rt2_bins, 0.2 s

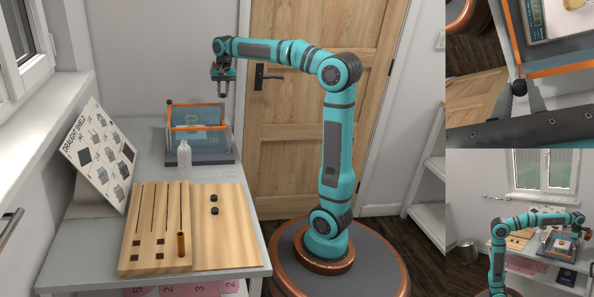R 632 -278 988, -1 1 -100, 90 43 0, 24. Base. Camera 154 1159 1572, 27 -82 -50, -95 -33 2

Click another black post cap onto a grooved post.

0 128 127 123 128 128 128 254 128 128 128
